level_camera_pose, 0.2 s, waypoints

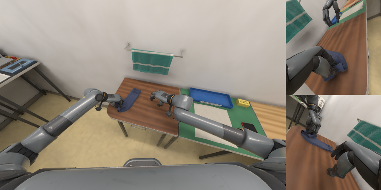R 89 550 377, -20 95 24, -64 -31 70, 39, tips 17 19 124, 26 75 125, 6 75 125, -15 75 121. L -180 613 382, 8 100 1, -89 7 -45, 6, tips 16 -35 125, 24 -54 126, 6 -60 124, -13 -50 122. Base. Head -2 52. Camera 1443, 0 78 62, 100 0 0
R522638344480595524436469570039t500500500i500500500m500500500r500500500 L455653346508600501411507455006t500500500i500500500m500500500r500500500 B500500500 E500500

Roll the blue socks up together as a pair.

L455652346496600494416494446000t506462480i498524488m500510496r500500499
